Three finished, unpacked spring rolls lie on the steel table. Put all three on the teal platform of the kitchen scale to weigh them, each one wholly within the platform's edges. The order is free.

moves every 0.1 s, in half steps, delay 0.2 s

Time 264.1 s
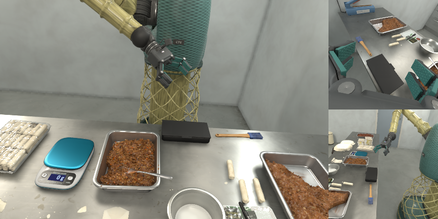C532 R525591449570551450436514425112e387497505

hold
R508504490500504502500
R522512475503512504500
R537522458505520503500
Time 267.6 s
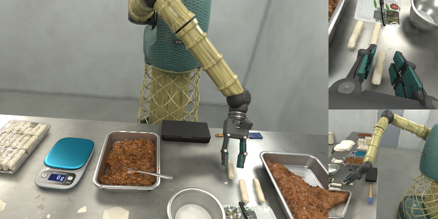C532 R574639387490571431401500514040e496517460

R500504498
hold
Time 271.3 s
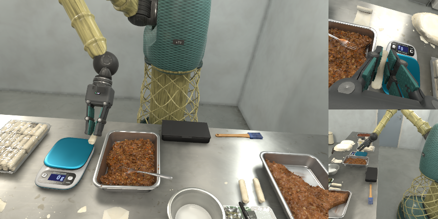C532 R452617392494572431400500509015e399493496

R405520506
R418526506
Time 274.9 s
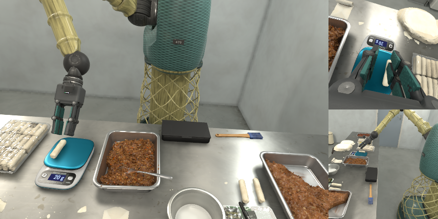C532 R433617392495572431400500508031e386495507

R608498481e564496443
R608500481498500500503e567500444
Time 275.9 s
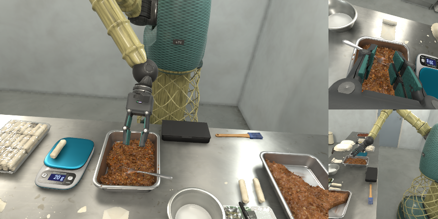C532 R492617382492571430401500510038e426493479

R608498481
R608500481
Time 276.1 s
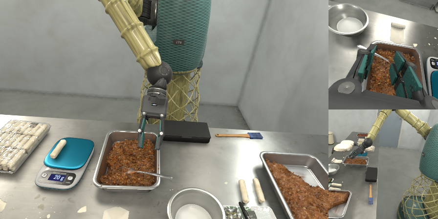C532 R504617380492571430401500511041e436493474

R606500481
R607500483498502500500e592514478
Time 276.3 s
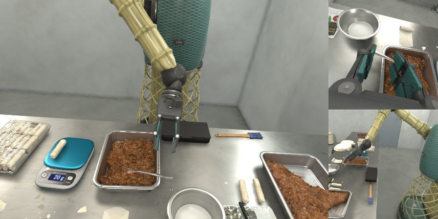C532 R516617378492571430401500511041e445495471

R607500483e592516480
R609498483e586522483
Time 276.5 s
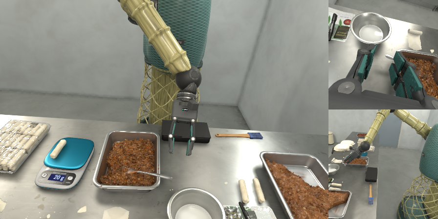C532 R527617376492571430401500512041e455496468

R606502481e582528484
R606506481498500498500e585532486
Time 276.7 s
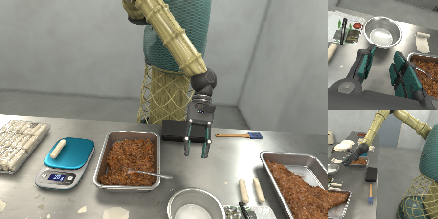C532 R539617374491570429401500513041e465498466

R604514482
R603526484498502500500
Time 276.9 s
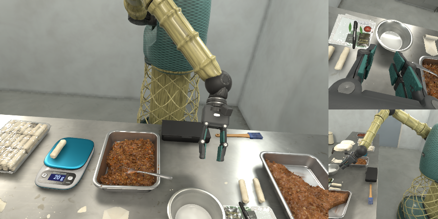C532 R551617372491570429401500513041e475501464

R589538485
R575548488
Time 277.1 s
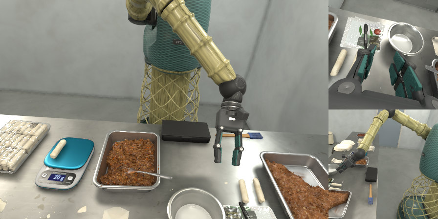C532 R563619370491570429401500513041e484506463

R553544492
R536536495
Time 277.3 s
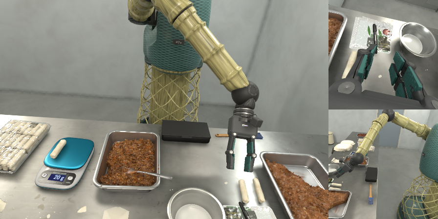C532 R572624368490570429401499514041e493512461

R516520497
R504506499
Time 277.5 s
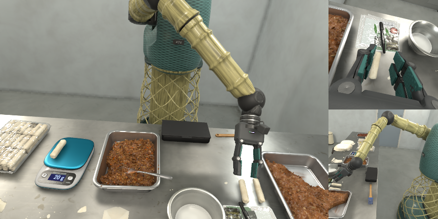C532 R578629368490570429401499514041e499518461

hold
hold
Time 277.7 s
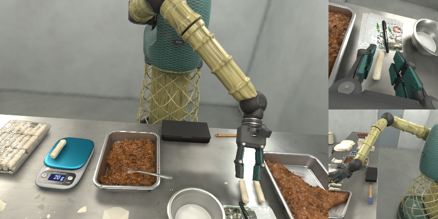C532 R579631367490569429401500514041e501521460

R500500500
hold
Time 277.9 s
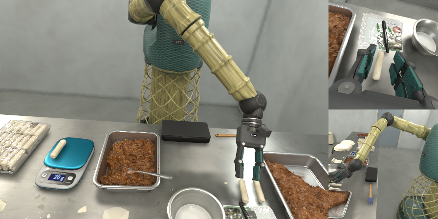C532 R579631368490569429401500514041e501521460

hold
R498500498
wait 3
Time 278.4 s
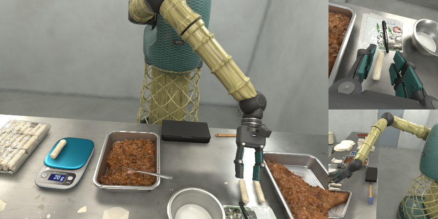C532 R579631367490569429401500514041e501521460

R501514496500498500500
R500530490
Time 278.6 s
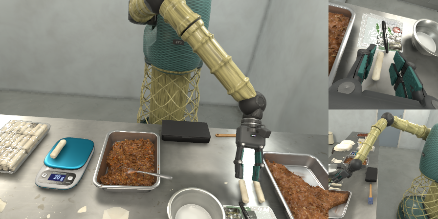C532 R579631367490569429401500514041e501521460

R500540488500498500500
R499536486
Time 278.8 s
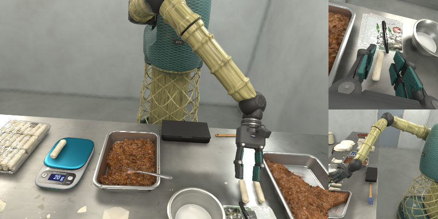C532 R579632367491569428401500513041e501522460

R500530490
R498522492
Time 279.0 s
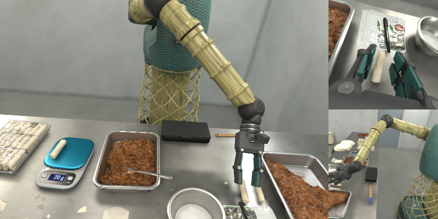C532 R579636365491569429401500512041e502526459

R499514496
R500508498
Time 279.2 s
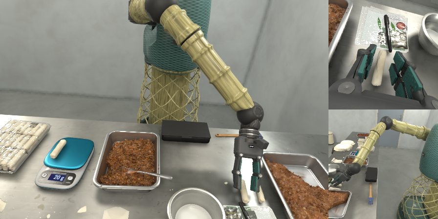C532 R579640364491569429401500512041e503529458

hold
hold
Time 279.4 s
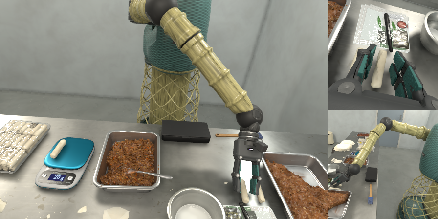C532 R579642363491569429401500512041e503531458

R500498500500500500473
hold
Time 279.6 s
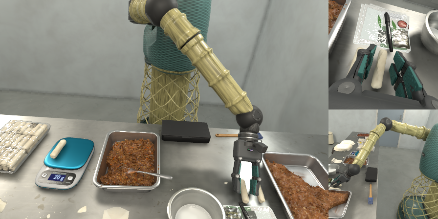C532 R579642363491569428401500512041e503531458

hold
hold
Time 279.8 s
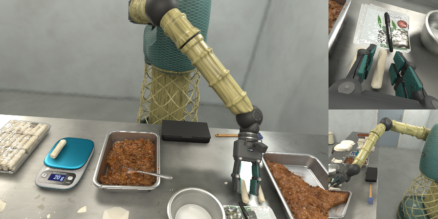C532 R579642363491569428401500512041e503531458

hold
hold
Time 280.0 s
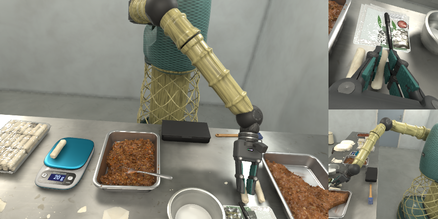C532 R579642363491569428401500512015e503531458

R500482502
R496460503e491466506
R492438502e485450509
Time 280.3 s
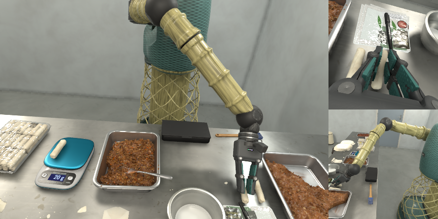C532 R579642363491569428401500512015e503531458

R484424503e476440511
R467418506e458428514
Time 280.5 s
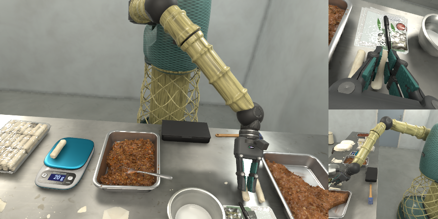C532 R579638363491569428401500512015e502527459

R445420513500498500500
R422440517
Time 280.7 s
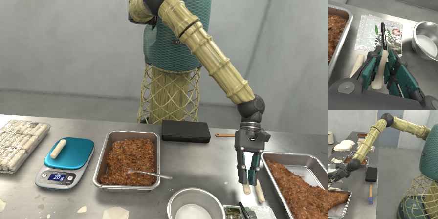C532 R577630364491569428401500512015e500521460

R406466520502500500500
R398488520
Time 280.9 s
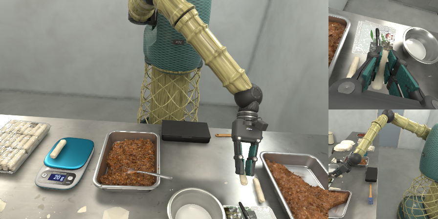C532 R571621365492569428401500511015e493512461

R396498520
R396502522
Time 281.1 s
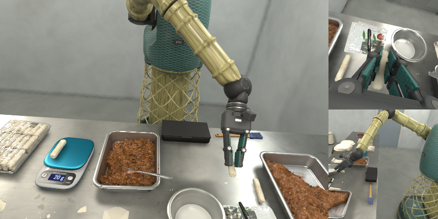C532 R561617367492569428401500511015e484506463

R396500522500498500500e419472516
R394502522
